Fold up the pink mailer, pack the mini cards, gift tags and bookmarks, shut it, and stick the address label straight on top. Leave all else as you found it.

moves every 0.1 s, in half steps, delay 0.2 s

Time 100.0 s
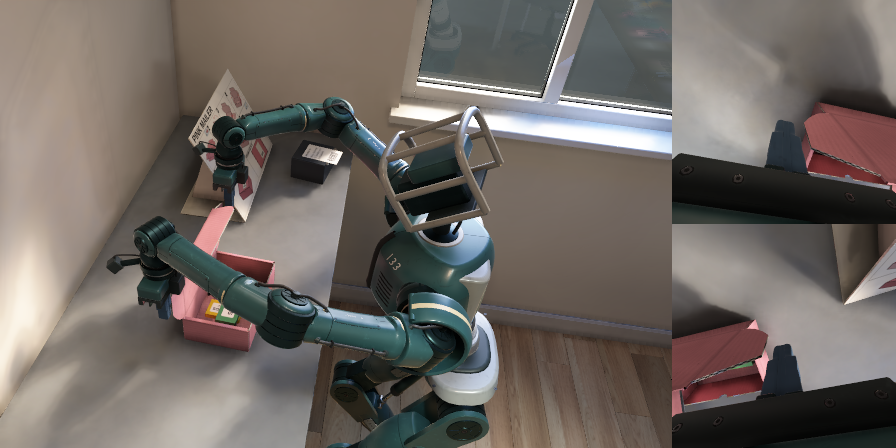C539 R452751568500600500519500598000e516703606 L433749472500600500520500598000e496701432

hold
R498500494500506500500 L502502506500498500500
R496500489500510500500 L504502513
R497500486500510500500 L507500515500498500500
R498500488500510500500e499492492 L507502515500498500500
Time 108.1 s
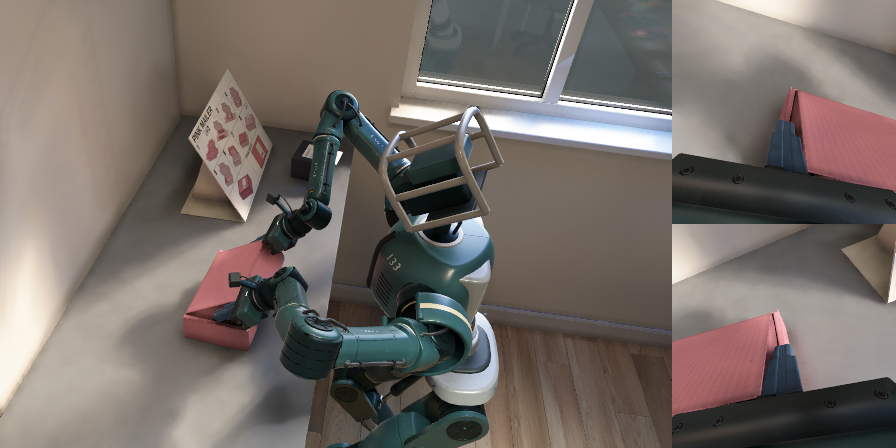C539 R468767547428568514523504597000e520697606 L457766488428568515517495599000e507696413

R537448540537466496514 L472490435502504474500e537532435
R532442527543460496500 L461490454504506467500e520522464
R520442510543460496512 L457496479505508465500
R509444497544460494500 L453500499505508465500
R504444486544460494506 L451502512504508463500
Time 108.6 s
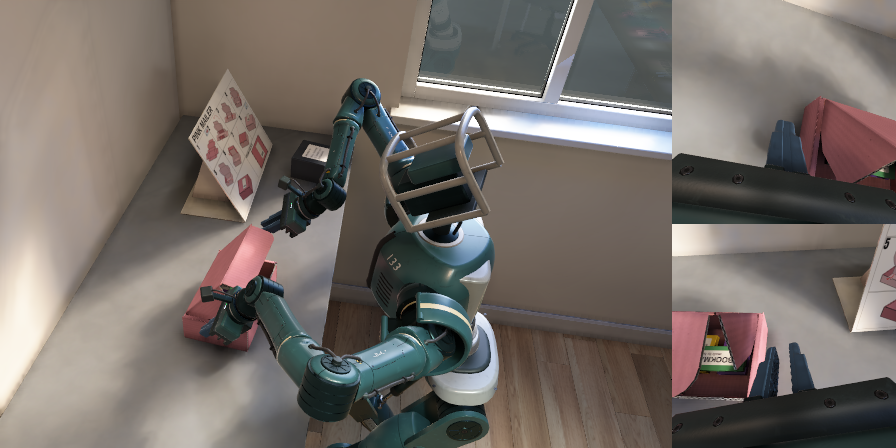C539 R476757557427566513499479598015e535692617 L451764474444580519519490598000e514702398

R502444480543460496500e526462483 L451502518504508463500
R501446478543460496507e525464481 L452504520506508462500
R499448471545460496500e507478483 L456504527507508464500
R493456460542460494505e489486478 L464504537506508466500
R484470438540462495500e469476451 L480506559504506473500
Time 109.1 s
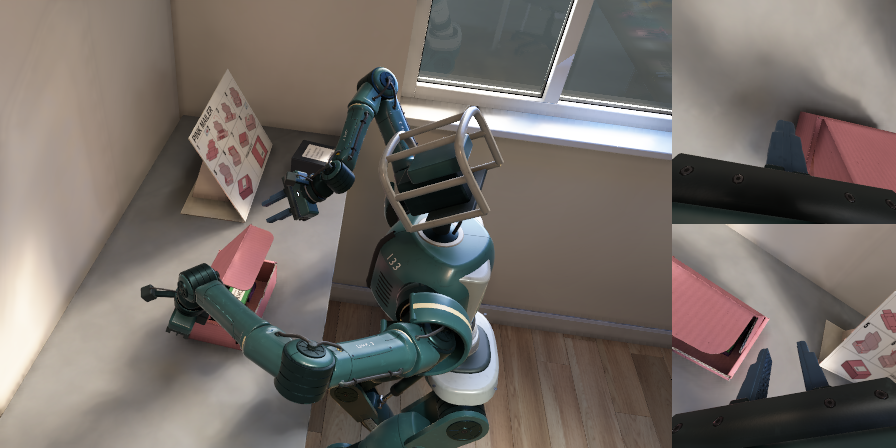C539 R478741553425565512463444574036e544682614 L437764477477593527521478595000e503706410

R477486417537466496504e455466422 L498506577504504480500
R472498404532468496500e450470407 L508506586503504482500
R472502402530470496503e451478405 L513508589501502485500
R471504400530470496500e455486403 L514508592502502487500
R472504408527472497500e462494411 L513506582503502489500
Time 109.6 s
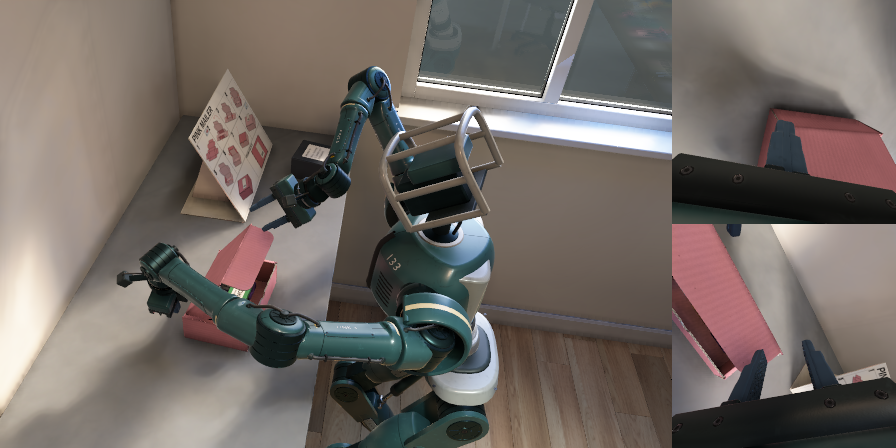C539 R473735535424565510441426532045e535675598 L434765494503595531520469593000e492711432

R483502442516484499500 L509504552502502493500
R494500481504494501500
hold
L499500498500500500500
R501500502
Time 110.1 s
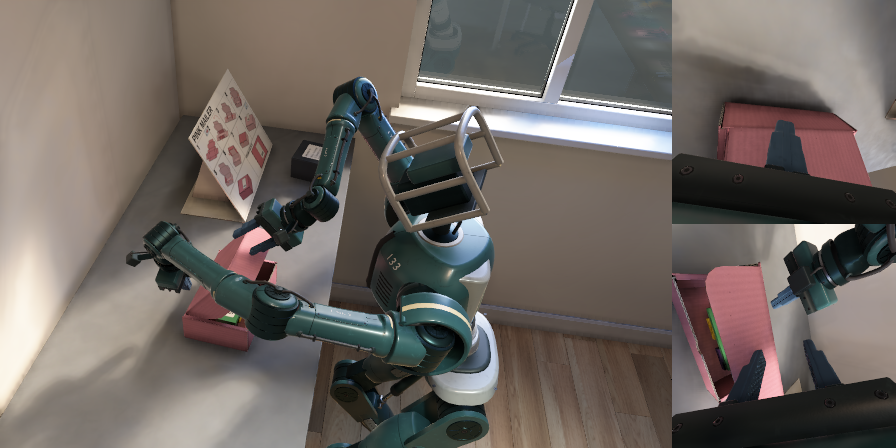C539 R467735516424565508436424505048e527673579 L436767511512594532518466592000e489715447

hold
hold
hold
R508520497500504500500 L504510520500502500500
R515542495500506500500 L506518538500504500500
R518548496 L508526542500504500500
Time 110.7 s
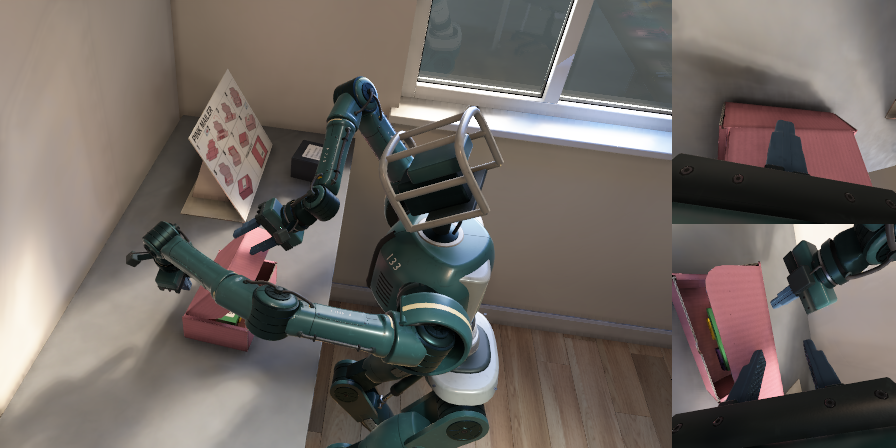C539 R467735516424565507436424506048e527673580 L436767511512594532518466592000e489715447

R518544498 L508528535
R516544497 L508528531
R512544498 L509526527
R508540499e489508480 L511520515
R501536502500500500496 L513510502
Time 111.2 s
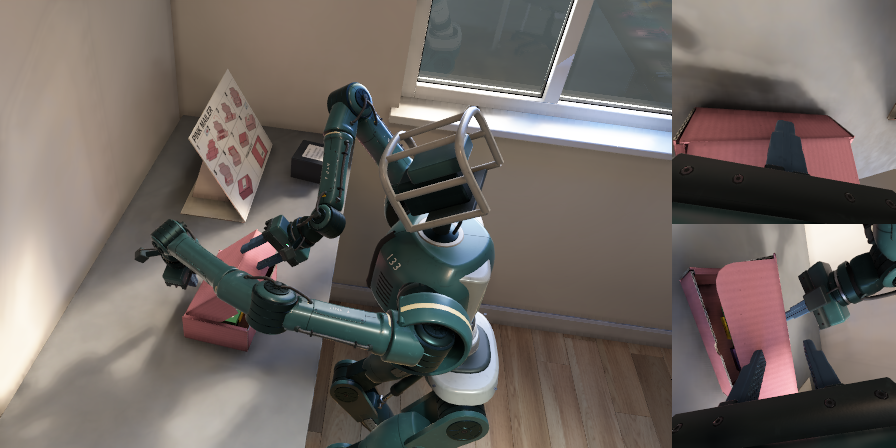C539 R472747515424564509436423508048e523675575 L438773521513594532521466592000e488718454

R499536503 L509504497
R497536503500500500492
R494536502
R494536502502502499496 L503500501
R498538501
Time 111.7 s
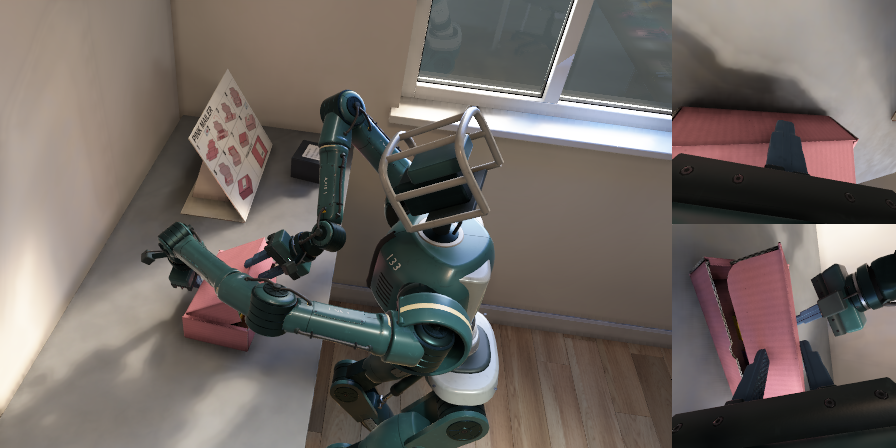C539 R473756515424564509436423508039e519678571 L441776522512594532520466592000e488719453

R501536502499500498503
R504534501499500492500
R509530501499500484506
R513522502497500473500e496506520
R513516502496500468506e499506528
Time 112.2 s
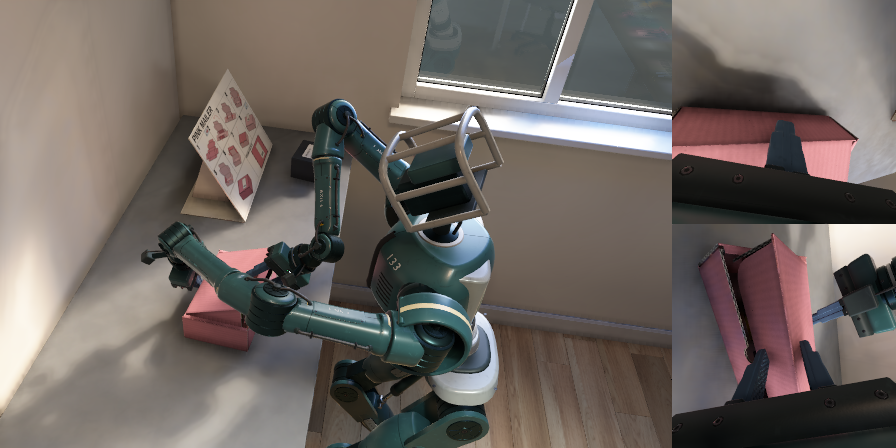C539 R473765515425565509435424508039e515683568 L441776522512594532520466592000e488719453

R515520499496500468500
R514526497497500472500
R512530498499500484500
R508532497
R504530499
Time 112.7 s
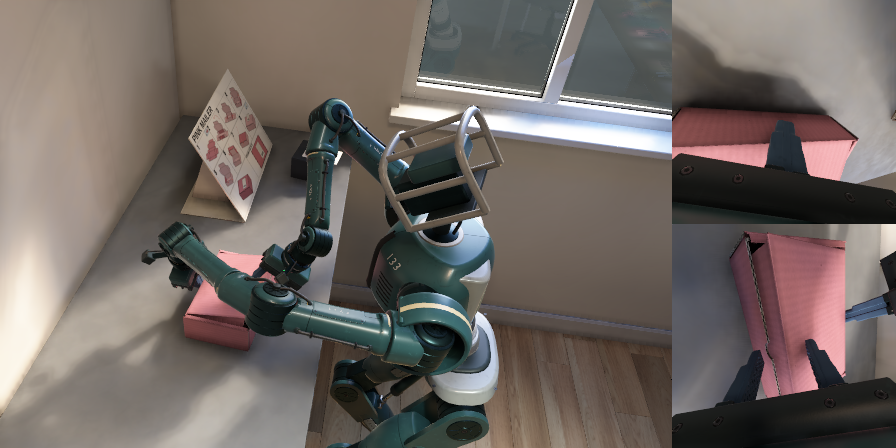C539 R477772515446584507417445510052e513686574 L441776522512594532521466592000e488719453

R502526499
R500516500
hold
hold
R516484499 L496476495
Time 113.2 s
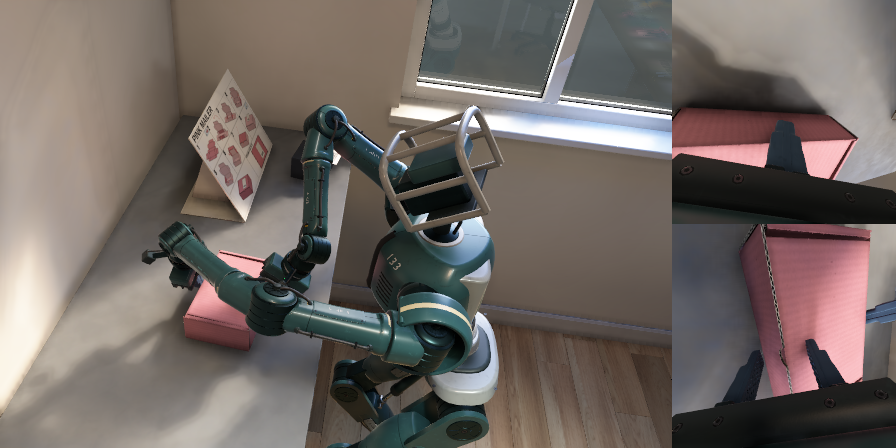C539 R478778515447584507416446510053e510689573 L441776522512594532521466592000e488719453

R530460496 L494450489
R534444499e530464515 L496438482
R532444508498498501500e535464524 L497442473498498501510
R518458536497494503500 L501460451494494500508
R504472568494492508500 L504478431490490501507e511466444
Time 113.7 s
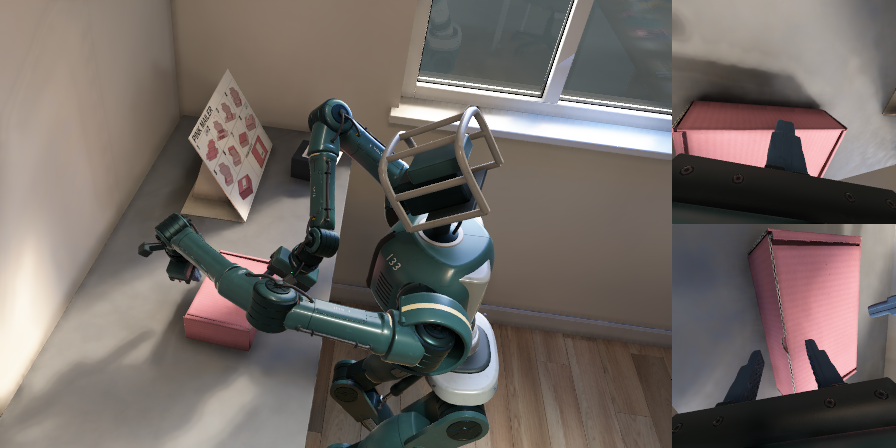C539 R483771515447585507416447510052e514684574 L440767520513594532521466592000e489715452

R496482583493490511500 L505486420490490501500e515468436
R495486586493488511500 L506486424490490501500
R494486584493488511500 L504492454
R495486580494490508500 L501498485
R497494549497494505500
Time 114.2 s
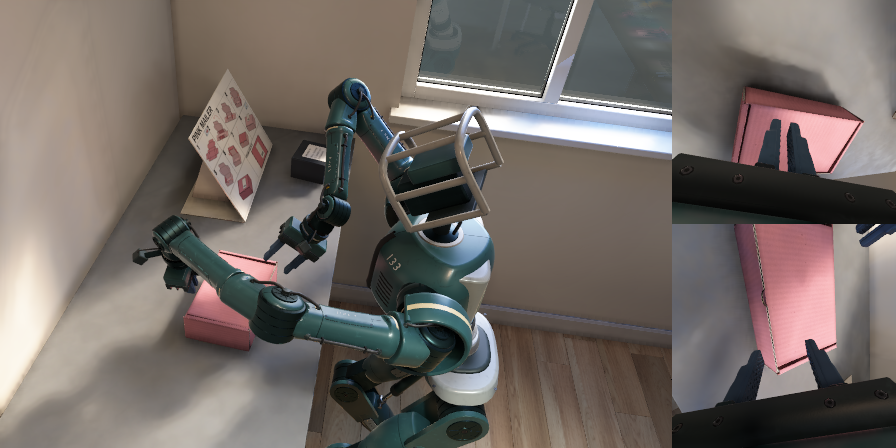C539 R485763532441581498419441506052e526683599 L441760502509596526514473595010e492707438

R499498515
hold
R500500500
hold
hold
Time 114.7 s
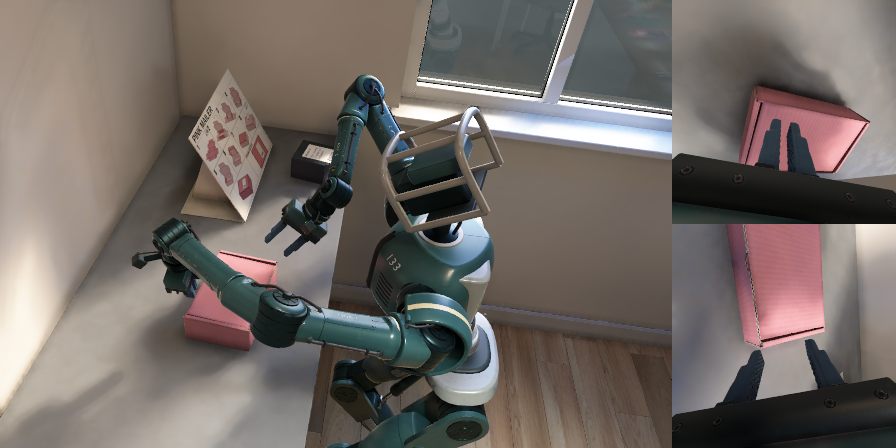C539 R485761543438578492422438504052e535689614 L441760500509596525513474596010e492707437

hold
L501500502
hold
hold
hold
B499499496
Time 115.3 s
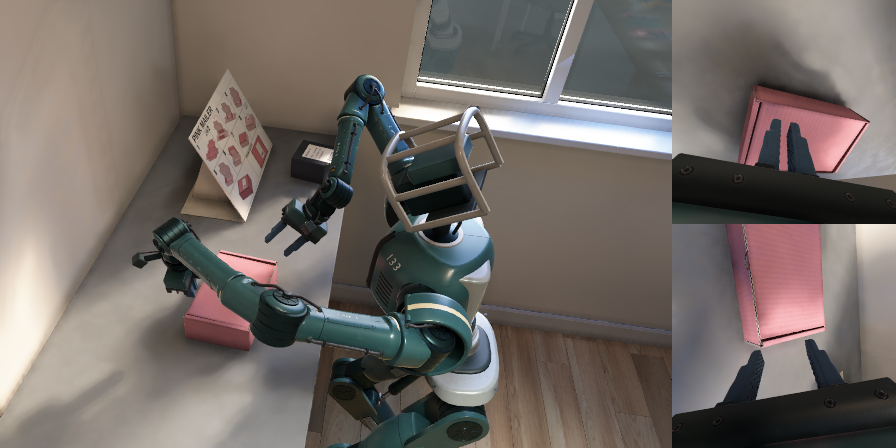C539 R485761543438578493422438504052e535689614 L442760501509596525513474596010e492707437

B496497484
B491493467
B487490451
B484488441
B483488437
B484488438
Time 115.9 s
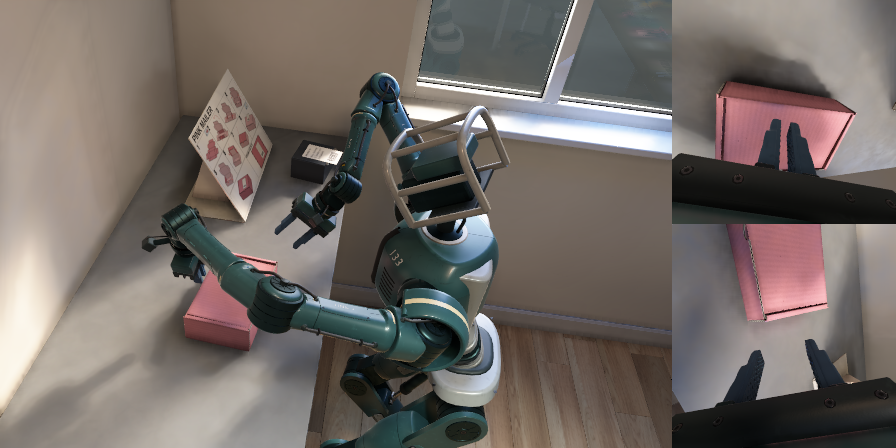C539 R492761554437578499422438511052e549689620 L445760516511596524522474594010e490707448

B486489445
B488491455
B492495471
B497498488
hold
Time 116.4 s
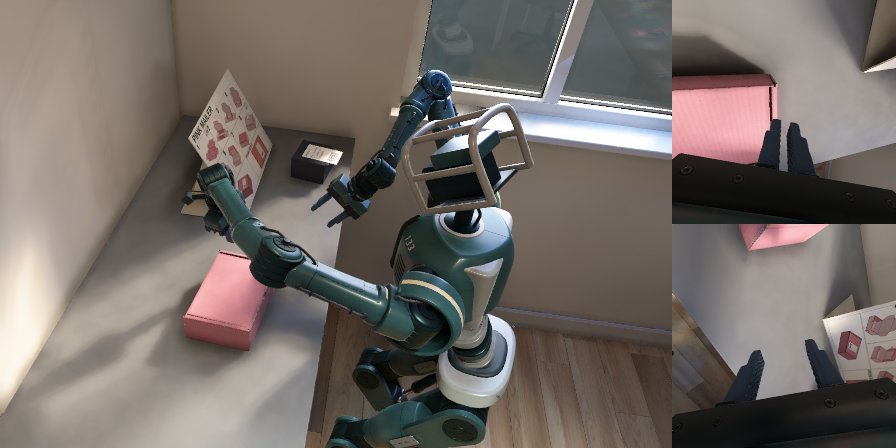C539 R514761578438578512427438528052e584689630 L460760551516597521542474587010e489707474

hold
hold
hold
hold
hold
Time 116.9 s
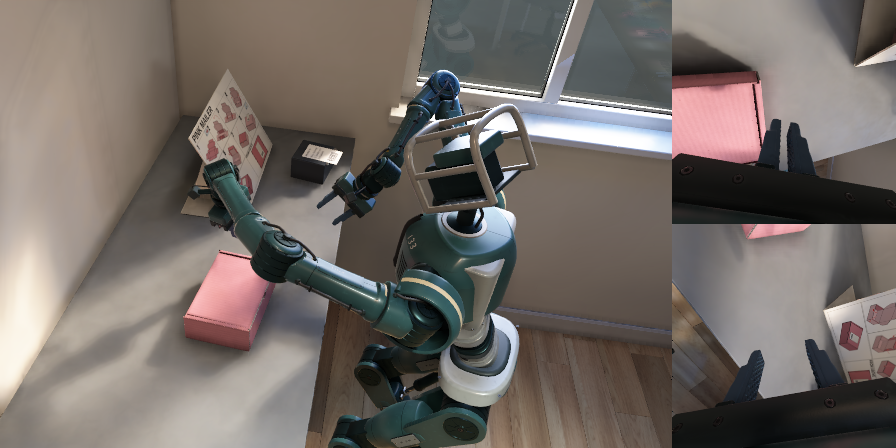C539 R516761579439578513427438529052e587689630 L462760553516596521543474586010e489707476

R509500541497496505500 L493500473496496501504
R512500561498492507500e583562559 L487500449495492504500
R508500537 L492498465
R501500508 L497500486498498501500
R498500501500500500500
hold
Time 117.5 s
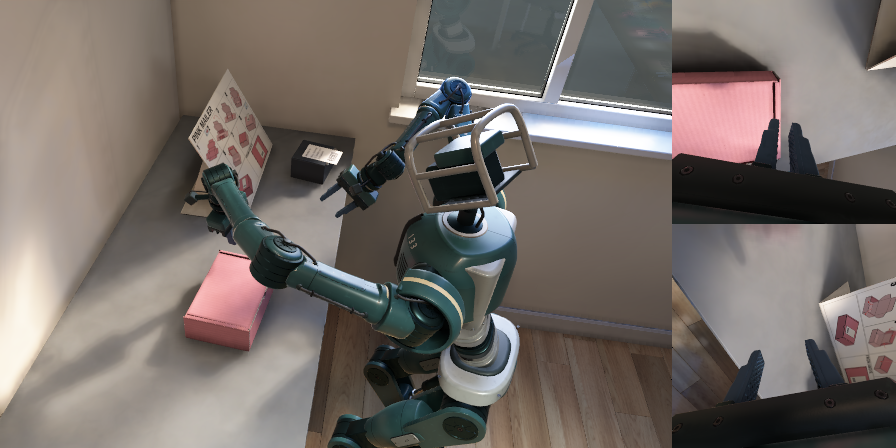C539 R518761588436576510428436527052e598697638 L460760547514597519541477588014e489706470

hold
hold
hold
hold
R491494541499496504500e540548527 L493500473496498501526
R482490584498494507500e580590545 L485500444493494504500
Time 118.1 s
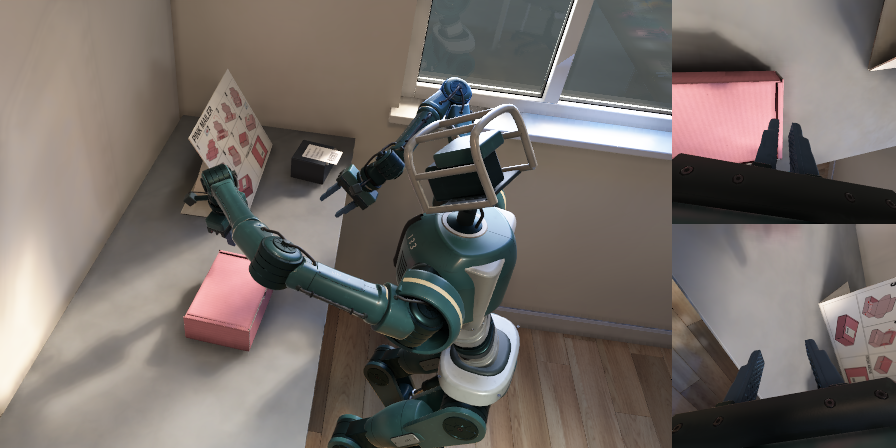C539 R518761588436576510428436527052e598697638 L460760546514597519540477589014e489705470

R484492604497492509500e594598534 L485498435493490504500
R491494604497492509500 L484498434493490504500
R499494599497490511500 L482500434491492505500
R510496600498490513500 L483500436491492503500
R523498602498488513500 L485500435492492503500
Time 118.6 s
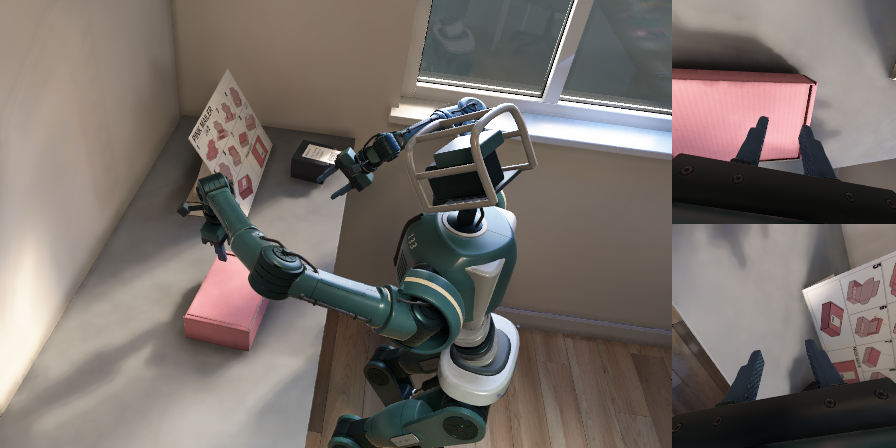C539 R515760609431572505431432525052e617716645 L457760533510598514536483592040e489703460

R533500599498488513500 L485500435493492504500e511492458
R540502594496488514500 L484500434491490505500e513490462
R546504592497486516500 L485498435491490505500e511494463
R547506592499486515500 L483500436493492504500e511498463
R547506590499486515500 L485500435492492503500
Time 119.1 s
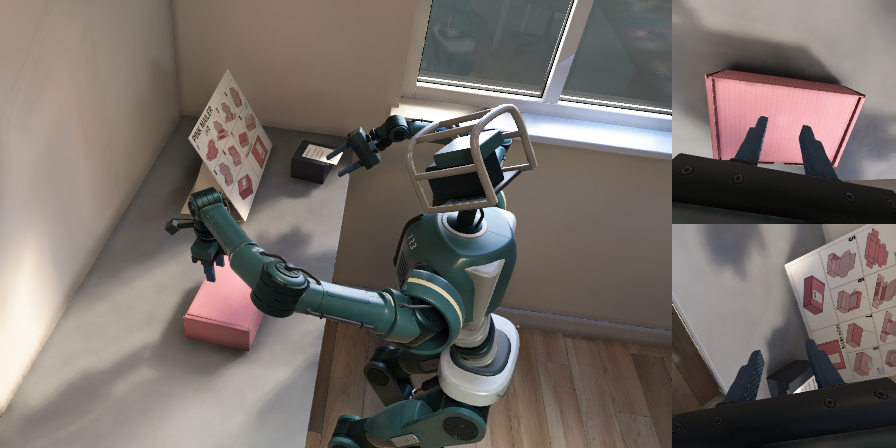C539 R521760633423564496436426521052e639737640 L453760517505600508529490595040e492702449

R543508591497486516500 L484500434491490503500
R537514587497484516500 L484500440491492505500
R512534561497484516500e490488508 L490500463
R487550536497486516500e475472519 L498500488498498501500
R485538518499492509500
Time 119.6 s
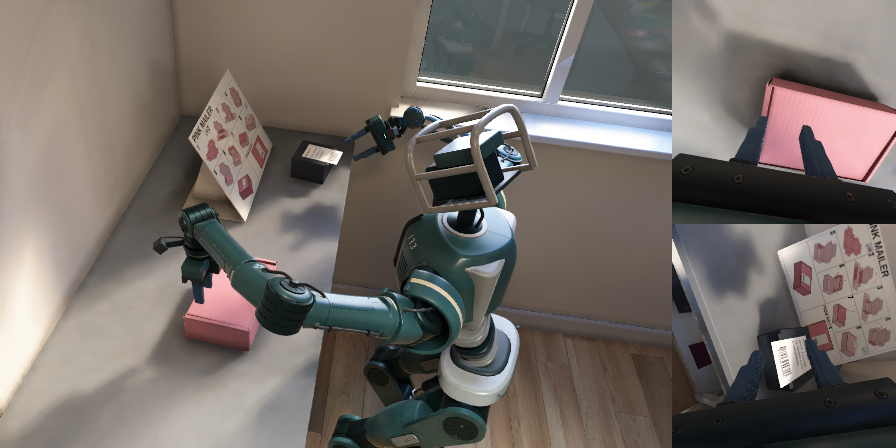C539 R535763661416550481447417515052e646746635 L448760497500600500521500598040e495702439

hold
L500498500
hold
R498502501
R485508501500502500500
